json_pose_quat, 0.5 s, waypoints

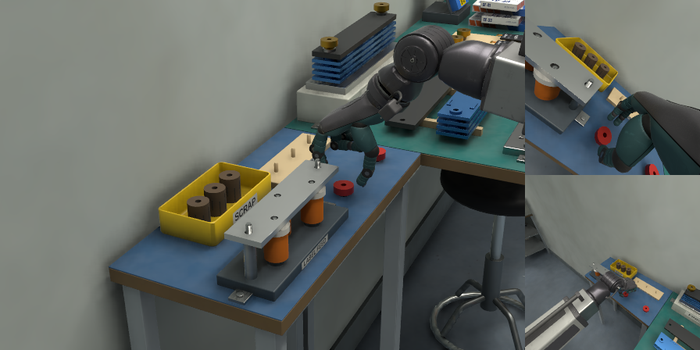R 658 146 34, 0 -1 -100, 96 29 0, 44, tips 15 18 122, 24 77 122, 7 77 123, -9 31 78, -18 32 70. Base. Camera -23 962 575, 65 -61 -45, -70 -71 -4
{"arm": {"position": [0.658, 0.146, 0.034], "rotation": [0.003, 0.595, 0.804, -0.002], "gripper": 0.044, "thumb": [0.015, 0.018, 0.122], "index": [0.024, 0.077, 0.122], "middle": [0.007, 0.077, 0.123], "ring": [-0.009, 0.031, 0.078], "little": [-0.018, 0.032, 0.070]}, "base": [0.000, 0.000, 0.000]}

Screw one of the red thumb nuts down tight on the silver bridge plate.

{"arm": {"position": [0.656, 0.147, 0.018], "little": [-0.017, 0.032, 0.071]}}
